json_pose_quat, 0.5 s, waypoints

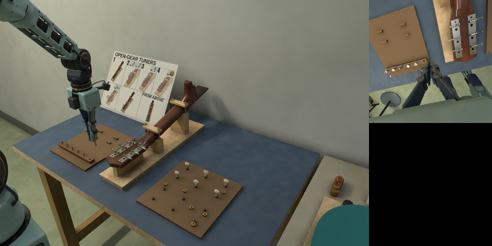R 417 240 126, 1 1 -100, 10 -99 0, 2. Base. Camera -5 -602 672, 64 59 -50, 67 -74 -2
{"arm": {"position": [0.417, 0.240, 0.126], "rotation": [0.002, -0.999, -0.052, -0.004], "gripper": 0.002}, "base": [0.000, 0.000, 0.000]}

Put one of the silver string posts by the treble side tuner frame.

{"arm": {"position": [0.483, 0.137, 0.156], "rotation": [0.001, -0.999, -0.052, -0.003], "gripper": 0.000}}
